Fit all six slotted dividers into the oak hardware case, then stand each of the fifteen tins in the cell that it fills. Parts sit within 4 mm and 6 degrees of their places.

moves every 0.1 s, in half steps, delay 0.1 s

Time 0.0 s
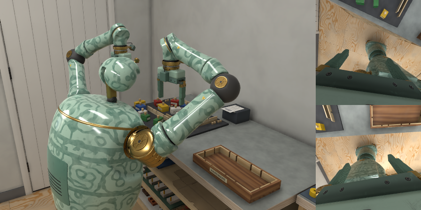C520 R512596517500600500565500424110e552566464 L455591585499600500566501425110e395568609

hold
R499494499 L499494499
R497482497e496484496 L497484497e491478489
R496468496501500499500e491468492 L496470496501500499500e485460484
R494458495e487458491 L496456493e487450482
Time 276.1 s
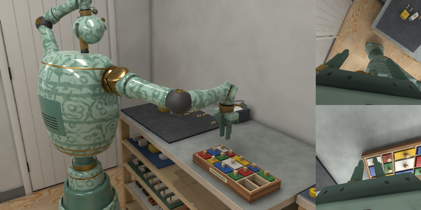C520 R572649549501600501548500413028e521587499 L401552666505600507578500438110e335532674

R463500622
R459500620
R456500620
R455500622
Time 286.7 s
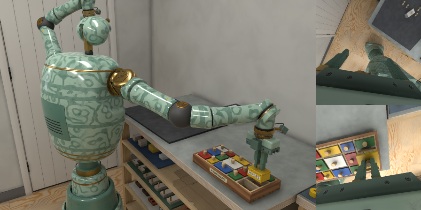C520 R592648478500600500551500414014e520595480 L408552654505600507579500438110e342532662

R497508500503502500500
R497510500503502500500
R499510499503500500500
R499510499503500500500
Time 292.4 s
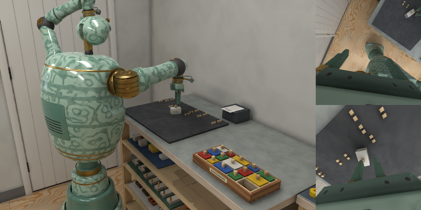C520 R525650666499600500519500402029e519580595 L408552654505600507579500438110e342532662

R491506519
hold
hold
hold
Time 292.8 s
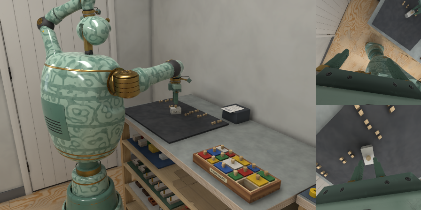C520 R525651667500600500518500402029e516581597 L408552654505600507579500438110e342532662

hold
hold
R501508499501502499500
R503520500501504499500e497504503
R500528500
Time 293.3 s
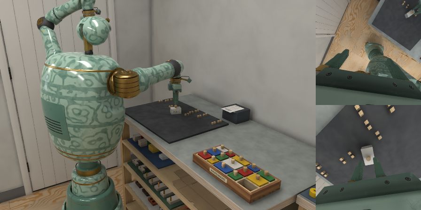C520 R525652667500600500517500402029e516582598 L408552654505600507579500438110e342532662

R500530500
R500522500
R500512500
R499504499
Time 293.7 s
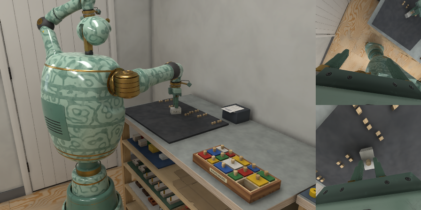C520 R525658667500600500517500401029e515585598 L408552654505600507579500438110e342532662

hold
hold
R500498500500500500471
hold
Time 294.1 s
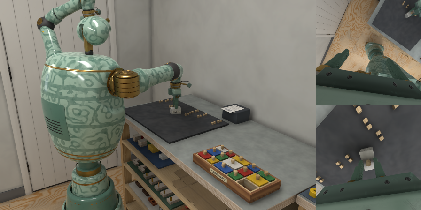C520 R525658667500600500517500401029e515585598 L408552654505600507579500438110e342532662

hold
hold
R499498499
R499486499
R500470500
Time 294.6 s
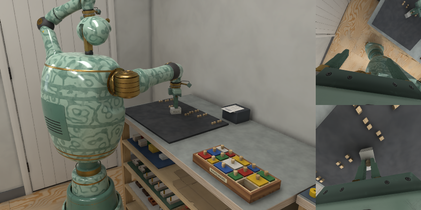C520 R525657667500600500517500401013e515584598 L408553654505600507579500438110e342532662

R501448499
R500434497
R500436500
R499452499
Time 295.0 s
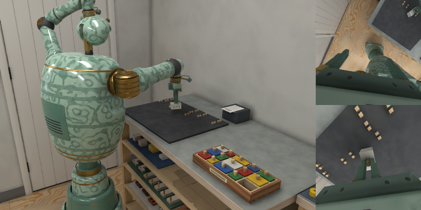C520 R525645667500600501517501401013e517577597 L408552654505600507579500438110e342532662

R499474499
hold
hold
hold
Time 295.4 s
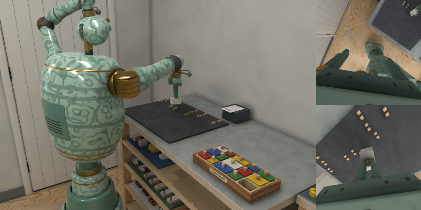C520 R525642667500600500517500401013e517575596 L408552654505600507579500438110e342532662

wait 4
R515492475500504500500
R531486449500510500500e545468455
R545486422500516500500e561464431
R556492402499518501500e567468410
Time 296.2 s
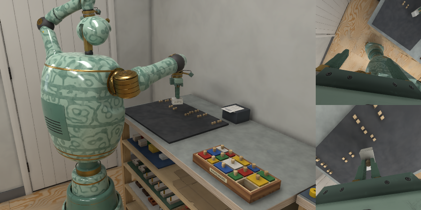C520 R531640657501600501510501400013e525570587 L408552654505600507579500438110e342532662

R560496392499520501500e563470400
R557498389499522501500e554476398
R555498388499520501500e547484396
R557498383499520501500e537486393
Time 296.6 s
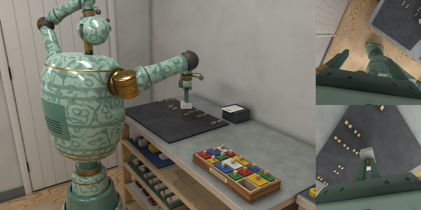C520 R542640637500600501497501400013e538565565 L408552654505600507579500438110e342532662

R552500382499522501500e534504387
R550498385497522500500e527518386
R550498382499522499500e517516388
R545498381500522500500e507516387
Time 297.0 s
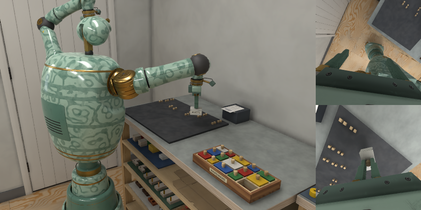C520 R553640612500600501481501402013e544567539 L408552654505600507579500438110e342532662

R542500381499520501500e500528391
R541498380497520500500e492534391
R539498378497522500500e481530395
R538498377497522500500
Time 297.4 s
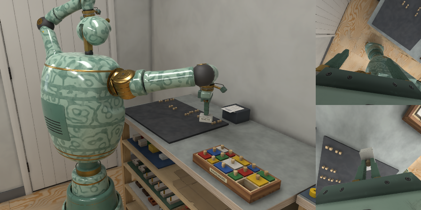C520 R563640583500600501463501407013e542573515 L408552654505600507579500438110e342532662

R535498377499520501500
R534498376500522500500
R531500376499522499500
R527500377497520500500
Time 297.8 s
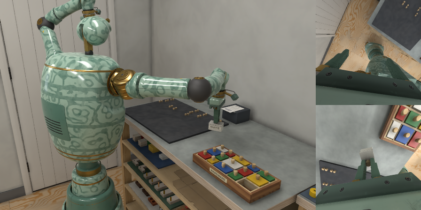C520 R570640556500600501449501414013e533583494 L408552654505600507579500438110e342532662

R525498376497520500500
R524498375497522500500
R521500375497522500500e453542454
R519500373499522501500e455540461
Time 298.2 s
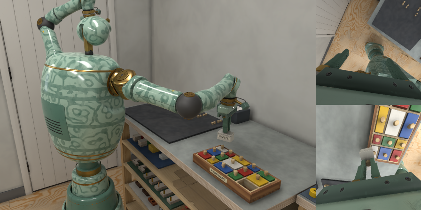C520 R575640533500600501438501422013e523592482 L408552654505600507579500438110e342532662

R517500373499522501500e459530468
R514498374497520500500e461524472
R512498372497520500500e467518477
R510500375497522500500e472516483
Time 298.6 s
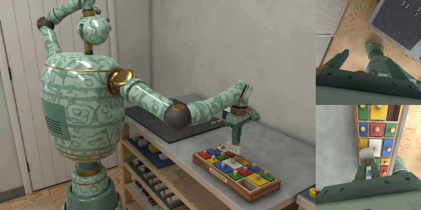C520 R579640506500600501426501432013e514598475 L408552654505600507579500438110e342532662

R508500374497522500500e478516488
R505502377499520499500e486514492
R502516392497518500500e490512496
R501528416497514500500e496514502
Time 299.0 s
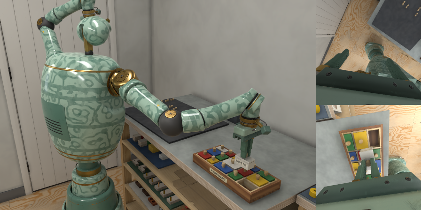C520 R581641480500600501417500445013e511601474 L408552654505600507579500438110e342532662

R501534452e497516503
R499534483e496516502
R498520496
hold
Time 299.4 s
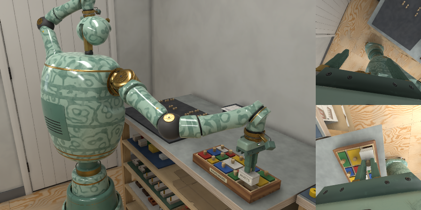C520 R581648471500600500414500448013e510604474 L408552654505600507579500438110e342532662

hold
R500500500500502500500
R500504500
R499508499500502500500
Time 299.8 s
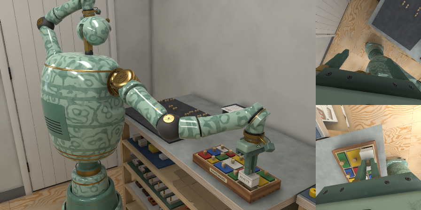C520 R581649471500600500414500449013e510604474 L408552654505600507579500438110e342532662

R497510500500504500500
R497510500
R499510499
R500510500
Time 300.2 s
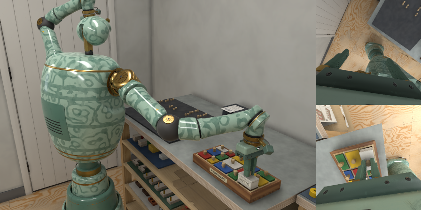C520 R581652471500600500413500451013e510605474 L408552654505600507579500438110e342532662

R500508500
R499508499
R499510499
R500510500
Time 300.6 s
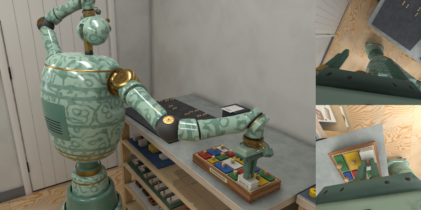C520 R581654471500600500413500451013e510605474 L408552654505600507579500438110e342532662

R500510500
R500510500
R500510500e499512504
R499510499
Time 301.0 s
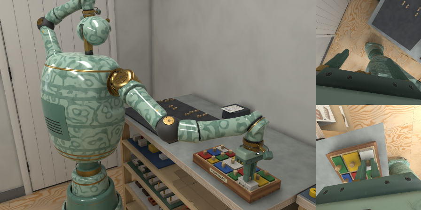C520 R581656471500600500413500451013e510607475 L408552654505600507579500438110e342532662

R499510499
R500508500
R500508500
R499506499
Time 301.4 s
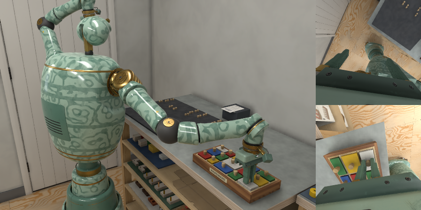C520 R581658471500600500413500451013e510608475 L408552654505600507579500438110e342532662

R499504499500500500512
hold
hold
hold
hold
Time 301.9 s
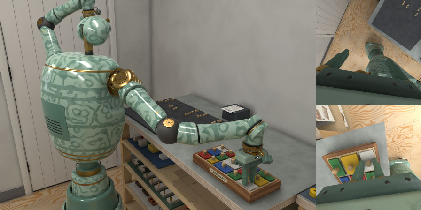C520 R581659471500600500413500451025e509608475 L408552654505600507579500438110e342532662

hold
R500472500
R502446510
R509448546e513478501
R519462586500500500540e523480510
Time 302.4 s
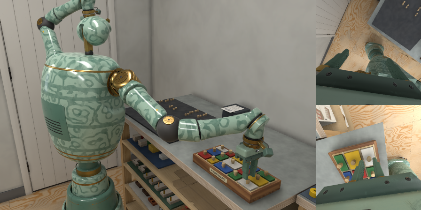C520 R582651475500600500413500451025e511604474 L408552654505600508579500438110e342532662

R522474608500500500540e532476516
R524482618500500500540e538470521
R526484619501500499540e545466528
R526482619503500500540e549458535
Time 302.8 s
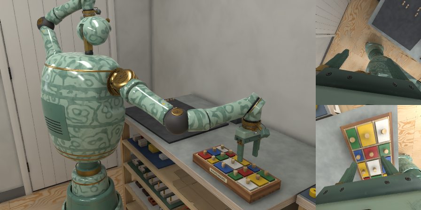C520 R588646504500600500413500450110e519598479 L408552654505600508579500438110e342532662

R524480618e554448542
R526478619501500499500
R526478622
R524480618
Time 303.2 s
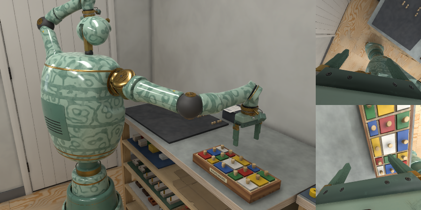C520 R592642527500600499413499451110e531586490 L408552654505600508579500438110e342532662

R522482608
R519484594
R515488572
R512492549
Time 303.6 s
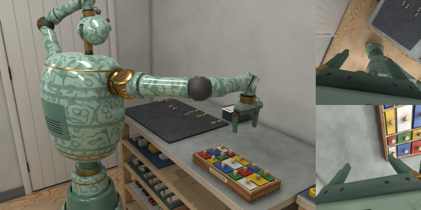C520 R596639547499600500413499451110e539577505 L408552654505600507579500438110e342532662

R505494524
R500496508
hold
hold
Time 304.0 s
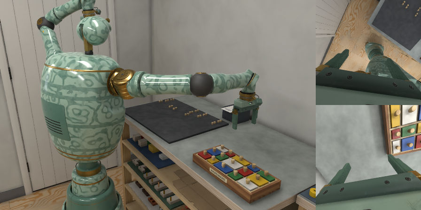C520 R597638550500600500413500451110e540576507 L408552654505600507579500438110e342532662

hold
hold
hold
hold
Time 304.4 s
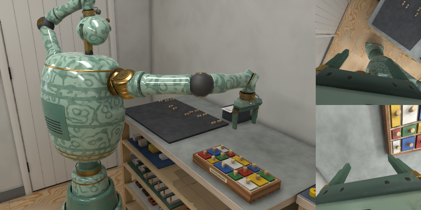C520 R597638550500600500413500451110e540576507 L408552654505600507579500438110e342532662

hold
hold
hold
hold
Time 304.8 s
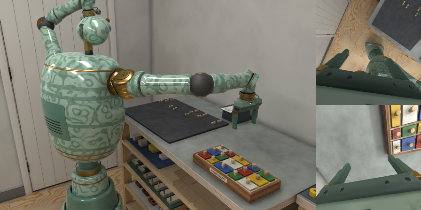C520 R597638550500600500413500451110e540576507 L408552654505600507579500438110e342532662

done
